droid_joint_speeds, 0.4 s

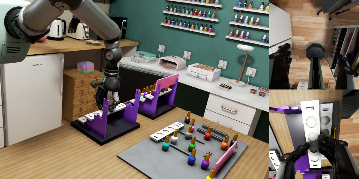R joints 33 123 -54 131 -60 10 23, 252 -526 955, 0 -1 -100, 4 100 -1, 23, tips 0 -21 144, 23 20 146, 0 20 146, -23 20 146. L joints 135 7 -128 77 -71 50 -116, 585 79 1158, 0 0 -100, 0 -100 0, 126, tips 0 76 145, 23 -74 147, 0 -74 147, -23 -74 147. Torso joints 731. Base. Camera -457 -1147 1397, 77 54 -34, 61 -78 14

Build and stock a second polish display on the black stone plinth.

[-0.01, -0.01, -0.02, 0.00, 0.01, -0.02, 0.00, 0.93, 0.000, -0.002, 0.002, 0.000, 0.003, 0.000, 0.000, 0.003, 0.002, 0.000, 0.000, 0.000, 0.00, 0.00, 0.00, 0.00, 0.00, 0.00, 0.00, 0.00, 0.000, 0.000, 0.000, 0.000, 0.000, 0.000, 0.000, 0.000, 0.000, 0.000, 0.000, 0.000, 0.000, 0.000, 0.000, 0.000]
